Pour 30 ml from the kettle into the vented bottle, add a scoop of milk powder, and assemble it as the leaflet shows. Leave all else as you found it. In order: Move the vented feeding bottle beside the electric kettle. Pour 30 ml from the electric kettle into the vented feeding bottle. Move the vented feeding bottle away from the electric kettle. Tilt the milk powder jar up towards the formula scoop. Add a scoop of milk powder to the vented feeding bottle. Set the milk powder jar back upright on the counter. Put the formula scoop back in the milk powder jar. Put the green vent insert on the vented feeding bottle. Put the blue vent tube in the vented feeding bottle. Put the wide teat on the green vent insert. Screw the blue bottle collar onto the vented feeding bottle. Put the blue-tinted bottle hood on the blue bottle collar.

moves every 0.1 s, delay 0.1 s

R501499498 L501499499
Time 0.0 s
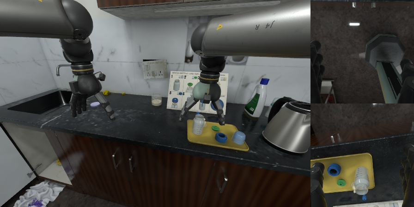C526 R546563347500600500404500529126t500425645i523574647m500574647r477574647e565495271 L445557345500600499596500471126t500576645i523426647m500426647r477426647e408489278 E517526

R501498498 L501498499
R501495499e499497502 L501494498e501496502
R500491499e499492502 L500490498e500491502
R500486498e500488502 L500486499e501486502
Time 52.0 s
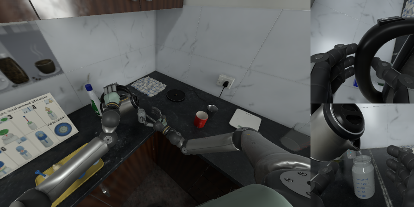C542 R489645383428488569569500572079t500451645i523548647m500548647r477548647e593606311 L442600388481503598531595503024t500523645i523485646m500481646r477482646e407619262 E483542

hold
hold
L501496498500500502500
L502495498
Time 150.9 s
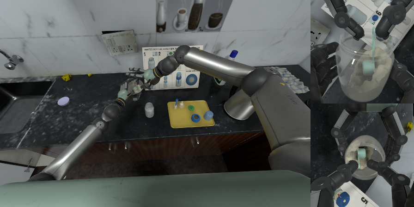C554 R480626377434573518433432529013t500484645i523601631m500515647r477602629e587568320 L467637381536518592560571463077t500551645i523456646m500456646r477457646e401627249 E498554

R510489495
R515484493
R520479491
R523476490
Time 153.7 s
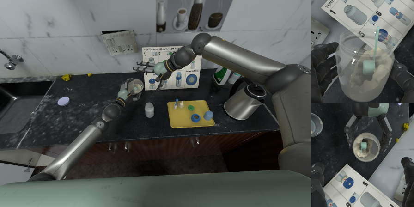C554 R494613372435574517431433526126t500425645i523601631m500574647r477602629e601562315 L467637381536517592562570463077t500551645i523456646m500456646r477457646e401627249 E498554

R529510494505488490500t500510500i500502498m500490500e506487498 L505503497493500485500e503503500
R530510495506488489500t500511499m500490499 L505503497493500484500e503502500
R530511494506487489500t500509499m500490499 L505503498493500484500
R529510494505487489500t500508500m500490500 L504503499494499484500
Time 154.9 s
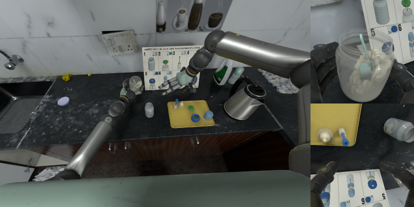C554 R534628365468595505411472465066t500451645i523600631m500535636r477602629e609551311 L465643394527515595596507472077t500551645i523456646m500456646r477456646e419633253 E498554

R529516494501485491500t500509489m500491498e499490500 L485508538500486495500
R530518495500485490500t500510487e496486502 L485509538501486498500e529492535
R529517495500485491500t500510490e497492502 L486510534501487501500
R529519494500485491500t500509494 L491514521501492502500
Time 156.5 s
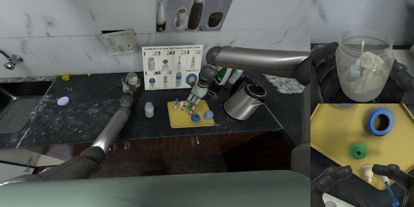C554 R563647361496600496435495424029t500476629i523600632m500523630r477602629e608548311 L456656416500514599600500500077t500551645i523456646m500456646r477456646e437630273 E498554

hold
hold
hold
hold
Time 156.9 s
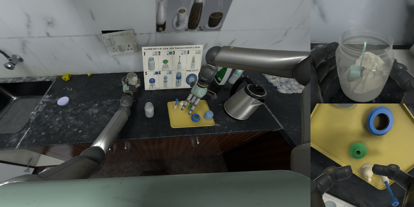C554 R562647361496600496435495424029t500476629i523600632m500523630r477602629e608548311 L456656416500514599600500500077t500551645i523456646m500456646r477456646e437630273 E498554

hold
L499501499
L499504499
L500504499
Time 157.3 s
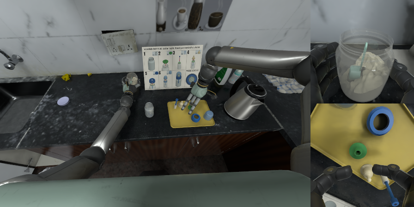C554 R562647361496600496435495424029t500476629i523600632m500523630r477602629e608548311 L456657416500514599600500500077t500551645i523456646m500456646r477456646e437629273 E498554

L500503499
L500504499
L499505499
L499498499
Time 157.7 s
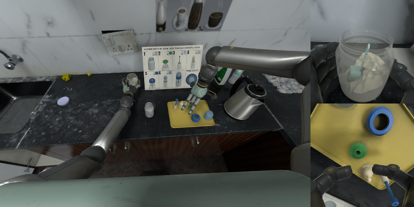C554 R562647361496600496435495424029t500476629i523600632m500523630r477602629e608548311 L456658417500513599600500500077t500551645i523455646m500456646r477456646e438629273 E498554

hold
L499499499
hold
hold
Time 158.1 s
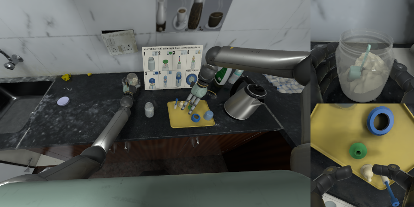C554 R562647361496600496435495424029t500476629i523600632m500523630r477602629e608548311 L456658416500514599600500500077t500551645i523455646m500456646r477457646e438629273 E498554

hold
hold
hold
hold
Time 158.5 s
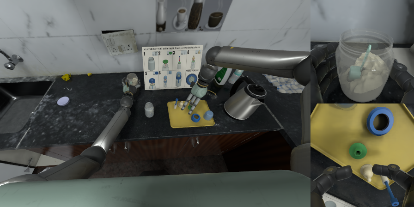C554 R562647361496600496435495424029t500476629i523600632m500523630r477602629e608548311 L456658416500514599600500500077t500551645i523455646m500456646r477457646e438629273 E498554

Lt500485500i500507500m500507500r500508500
Lt500496500i500502500m500502500r500502500
Lt500501500i500499500m500499500r500499500
hold
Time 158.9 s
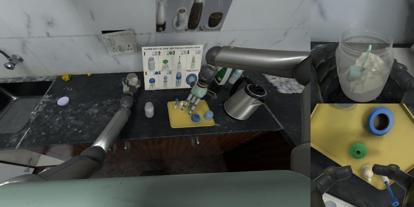C554 R562647361496600496435495424029t500476629i523600632m500523630r477602629e608548311 L456658416500514599600500500078t500551645i523455646m500455646r477456646e438629273 E498554

Lt500501500i500499500m500499500r500499500
Li500499500m500499500r500499500
Lt500503500i500496500m500496500r500496500
Lt500506500i500492500m500492500r500492500
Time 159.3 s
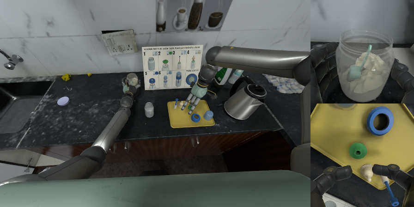C554 R562647361496600496435495424029t500476629i523600632m500523630r477602629e608548311 L456658416500514599600500500082t500553645i523453646m500454646r477454646e438629273 E498554

Lt500509500i500490500m500490500r500489500
Lt500509500i500489500m500489500r500488500
Lt500506500m500492500
Lt500502500r500495500
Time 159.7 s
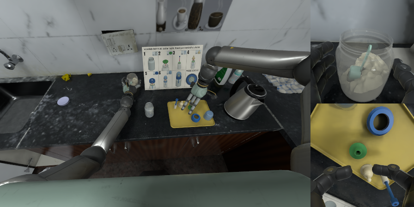C554 R562647361496600496435495424029t500476629i523600632m500523630r477602629e608548311 L456658416500514599600500500098t500560645i523444646m500444647r477444647e438629273 E498554

hold
hold
hold
hold
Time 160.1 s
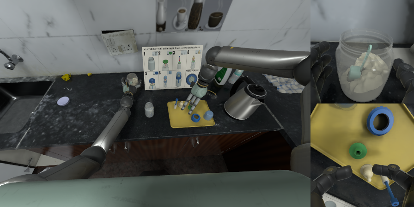C554 R562647361496600496435495424029t500476629i523600632m500523630r477602629e608548311 L456658416500514599600500500104t500562645i523440646m500440647r477439647e438629273 E498554

hold
hold
hold
hold
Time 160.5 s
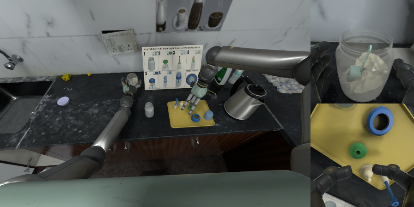C554 R562647361496600496435495424029t500476629i523600632m500523630r477602629e608548311 L456658416500514599600500500105t500562645i523440646m500440647r477439647e438629273 E498554

hold
L500497485
L500495470
L499493457500502500500
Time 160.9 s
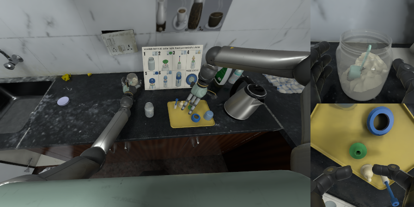C554 R562647361496600496435495424029t500476629i523600632m500523630r477602629e608548311 L456658414500514599600500500105t500562645i523440646m500440647r477439647e437631270 E498554

L498491449501504500500t500498500i500502500m500502500r500502500e477513454
L497490445501509501500t500496500m500501500r500501500e464507452
L497489445501515501500t500492501i500504501m500504501r500503501e454500454
L498489445501518501500t500497500i500503500m500503500r500503500e449493457
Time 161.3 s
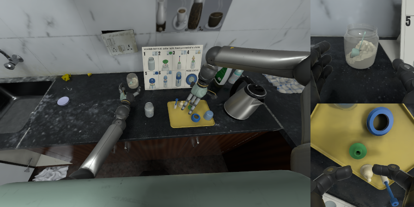C554 R562647361496600496435495424029t500476629i523600632m500523630r477602629e608548311 L455654394507514599600501493102t500561645i523441646m500441647r477440647e427636250 E498554

L501491446501519501500t500497500i500505500m500505500r500505500e450486462
L506492445502520501500i500504500e453482466
L510494446502520500500t500498500i500505500m500504500r500504500e458480471
L515496447501519499500t500498500i500504500m500504500r500505500e464480476
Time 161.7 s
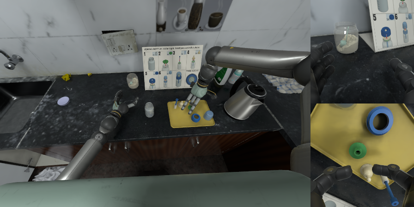C554 R562647361496600496435495424029t500476629i523600632m500523630r477602629e608548311 L457650370533513593594503466093t500556645i523446647m500445647r477445647e406631232 E498554

L520498449501519498500t500497500i500505500m500505500
L527500455501519497500t500497500i500504500m500505500r500505500
L532500462501519497500t500496500i500504500m500505500r500505500
L531500473500516498500i500503500
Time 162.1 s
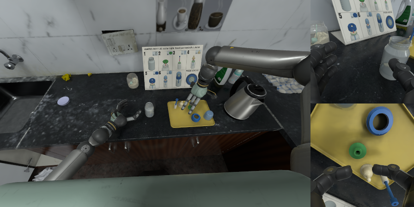C554 R562647361496600496435495424029t500476629i523600632m500523630r477602629e608548312 L469649346561510578579501438085t500554645i523451647m500451647r477450647e392622223 E498554

L526501482500512498500t500496500
L515500491t500496500
L505500497500503500500t500499500i500501500m500501500r500501500
L500499499500501500500t500494500i500504500m500504500r500504500
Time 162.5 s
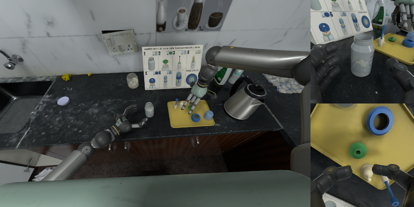C554 R562647361496600496435495424029t500476629i523600632m500523630r477602629e608548311 L478649339571509569570500428080t500551645i523453647m500453647r477453647e392622224 E498554

Lt500498500i500501500m500501500r500501500
R500501499 L500500500t500494500i500503500m500502500r500503500
R501510500 L504504504t500501500i500499500m500498500r500499500
R501521501 L509508508t500501500m500499500
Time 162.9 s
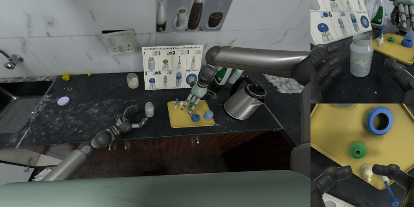C554 R562647361496600496435495424029t500476629i523600632m500523630r477602629e608548311 L478649339572509569569500428074t500547645i523455647m500455647r477455647e392622225 E498554

R501529502 L514511513t500501500
R501532502 L518513516t500499500i500501500m500501500r500501500
R500524501 L518509516t500498500
R500514499 L516504514t500495500i500503500m500502500r500503500
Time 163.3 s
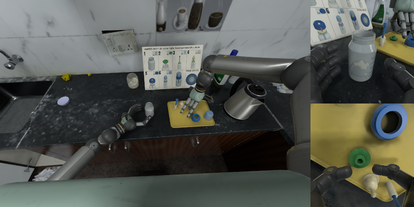C554 R563659362496600496435495424029t500476629i523600632m500523630r477602629e605555313 L484654345572509569569499428075t500547645i523455647m500455647r477455647e398627230 E498554

R500505498 L512502510t500501500i500501500m500501500r500501500
R500501498 L508501506t500497500i500502500m500502500r500502500
L504500503t500501500i500499500m500501500r500500499
Lt500499500i500499500r500499500
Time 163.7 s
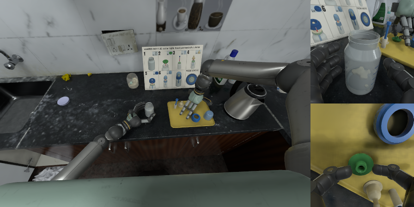C554 R563663362496600496435495424029t500476629i523600632m500523630r477602629e605557313 L490656350572509569569499428072t500546645i523457647m500456647r477456647e403630235 E498554

Lt500501500i500499500r500499500
Lt500499500i500502500m500502500r500502500
Lt500495500i500505500m500505500r500505500
Lr500505500
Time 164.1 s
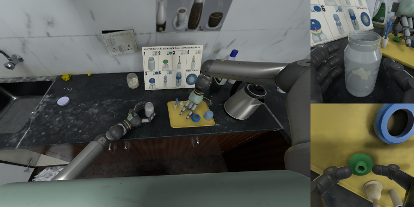C554 R563663362496600496435495424029t500476629i523600632m500523630r477602629e605557313 L490656350572509569569499428071t500545645i523456647m500457647r477456646e403630236 E498554

Li500505500m500505500r500505500
Lt500495500i500505500m500505500r500505500
Lt500495500i500505500m500505500r500505500
Lt500495500i500505500m500505500r500505500
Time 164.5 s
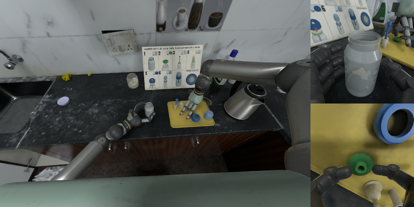C554 R563663362496600496435495424029t500476629i523600632m500523630r477602629e605557313 L490656350572509569569499428061t500541645i523462647m500462647r477462646e403630236 E498554

Lt500495500i500505500m500505500r500505500
Lt500500499i500505500m500501500r500499500
Li500501500r500499500
Lt500496500m500502500r500502500
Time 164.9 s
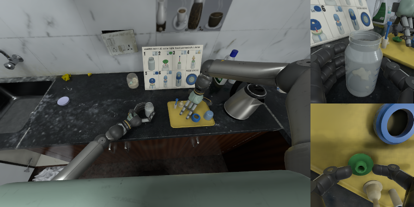C554 R563663362496600496435495424029t500476629i523600632m500523630r477602629e605557313 L490656350572509569569500428055t500538645i523467647m500466647r477465647e403630236 E498554

Lt500492499i500501499m500503499r500504499
hold
Li500503499
Lt500494499i500503500m500503500r500503500
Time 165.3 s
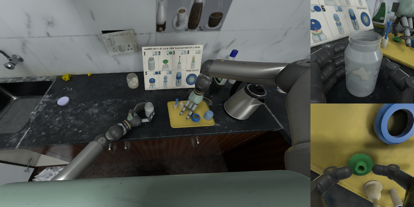C554 R563663362496600496435495424029t500476629i523600632m500523630r477602629e605557313 L490656350572509569569500428054t500537645i523466646m500466646r477465646e403630236 E498554

hold
hold
R500500499
R500502499
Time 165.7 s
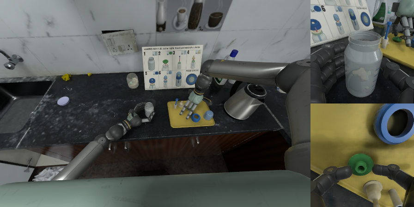C554 R563663362496600496435495424029t500476629i523600632m500523630r477602629e605557313 L490656350572509569569499428054t500537645i523466647m500465647r477465646e403630236 E498554

R500504499
R500504499
R499503499
R500499499
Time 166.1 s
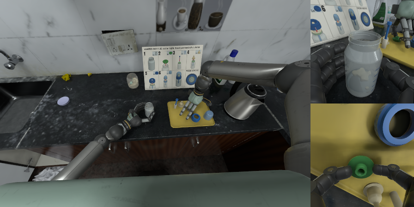C554 R563665362496600496435495424029t500476629i523600632m500523630r477602629e604558313 L490656350572509569569499428054t500537645i523466647m500465647r477465646e403630236 E498554

hold
R499499499
R499499499
hold
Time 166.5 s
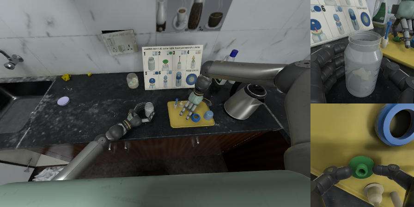C554 R563665362497600496435495424029t500476629i523600632m500523630r477602629e604558313 L490656351572509569569499428054t500537645i523466647m500465647r477465647e403630236 E498554

hold
Rt500501500i500503498m500499500
Rt500504500m500495500
hold
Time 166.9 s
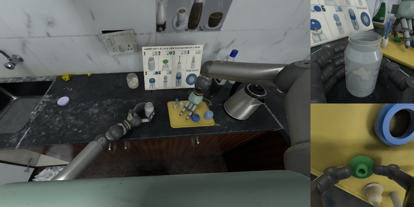C554 R563665362496600496435495424029t500476629i523600631m500523630r477602629e605558313 L490656350572509569569499428054t500537645i523466647m500465647r477465647e403630236 E498554

Rt500504500m500495500
Rt500503500m500495500
Rt500503500m500495500
Rt500503500m500501500
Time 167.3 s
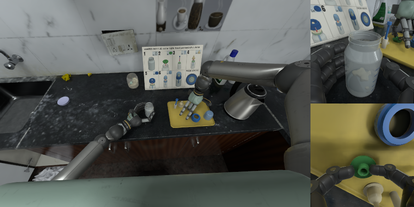C554 R563665362496600496435495424020t500480629i523602629m500517630r477602629e605558313 L490656350572509569569499428054t500537645i523466647m500465647r477465647e403630236 E498554

R500500499t500504500
Rt500504500
Rt500504500
R499501499t500504500
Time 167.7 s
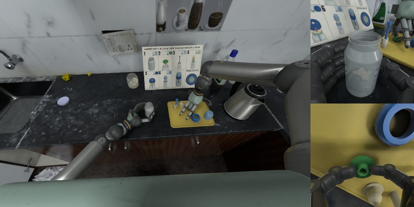C554 R563665362496600496435495424017t500483629i523602629m500518630r477602629e605558313 L490656351572509569569500428054t500537645i523466647m500465647r477465647e403630236 E498554

Rt500499499m500498499
Rt500500499i500497503m500494498r500497503
R500500498i500494505r500494505
Rr500494505
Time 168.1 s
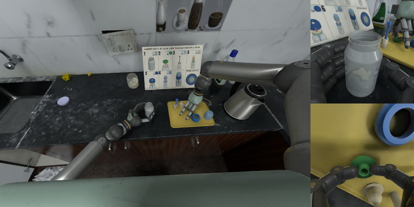C554 R563665362496600496435495424015t500485628i523602630m500517630r477601630e604558314 L490656351572509569569500428054t500537645i523466647m500465647r477465647e403630236 E498554

Rt500502500i500494505r500494505
Ri500494505r500494505
Ri500493505r500493505
Rt500502499i500495503r500493505
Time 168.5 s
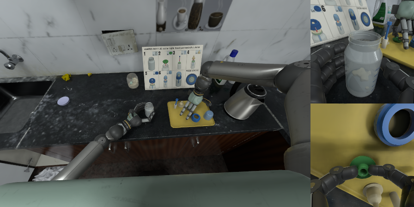C554 R563665362496600496435495424014t500485628i523595635m500516630r477595635e605558313 L490656351572509569569499428054t500537645i523466647m500465647r477465647e403630236 E498554

R500498499
R499487499500499500500i500496502r500496502
R496473499500496500500i500494503
R486460497500488500500
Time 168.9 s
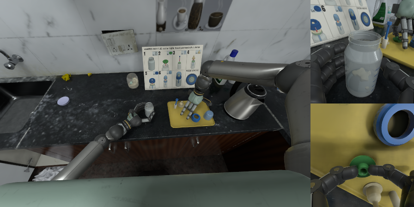C554 R563663362497600496436495424013t500485628i523589639m500516630r477588640e605557313 L490656350572509569569499428054t500537645i523466647m500465647r477465647e403630235 E498554

R475453496501479500500i500495503r500496502
R467454495501474500500e481468509
R461460493500471499500e474464511
R454468492500470499500e466471513
